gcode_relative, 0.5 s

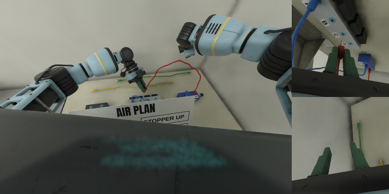R 697 -198 230, 61 -34 -71, -79 -35 -51, 41. L 463 53 119, -42 -51 -75, 86 -48 -16, 13. Base. Head 6 55. Camera 95 7 573, 56 6 -82, 10 -100 0

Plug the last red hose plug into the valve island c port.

T1 G91 G1 X28.1 Y27.4 Z-13.9 A-13.0 B8.1 C12.4 S40.5
T2 G91 G1 X-20.3 Y-17.2 Z-25.7 A-15.8 B-0.5 C0.9 S0.1
